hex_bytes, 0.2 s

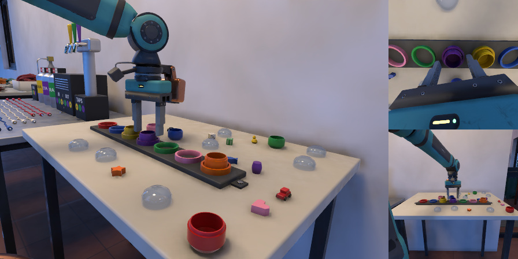R -111 141 583, 0 100 0, -86 0 52, 62. Camera 191, 1 23 97, 100 -4 0

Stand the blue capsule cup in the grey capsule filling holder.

6557D5775800800800709
